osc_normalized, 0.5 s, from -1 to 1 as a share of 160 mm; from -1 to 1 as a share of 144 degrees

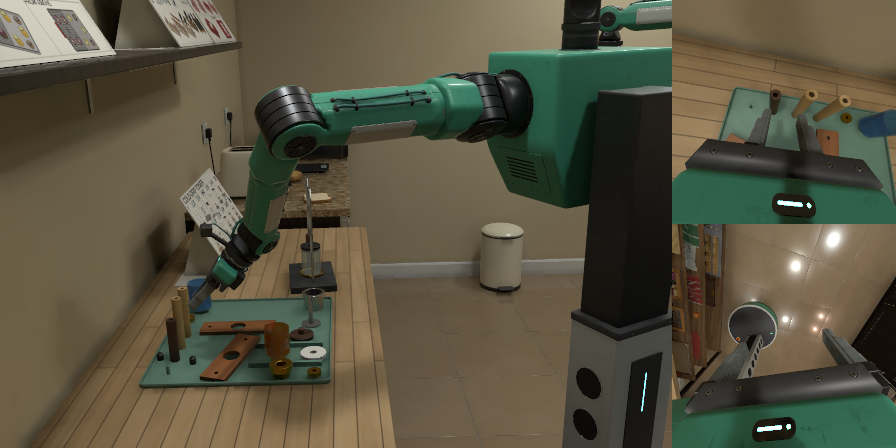R 374 -444 1349, 0 0 -100, 0 -100 0, 110. L 369 761 992, 31 63 -71, 90 -44 0, 38. Camera -974 1066 1555, 86 -42 -29, -44 -90 -3

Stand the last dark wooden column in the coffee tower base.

[0.002, 0.002, 0.000, 0.000, 0.000, 0.000, -1.00, -0.019, 0.197, -0.165, 0.000, 0.000, -0.004, 0.31]
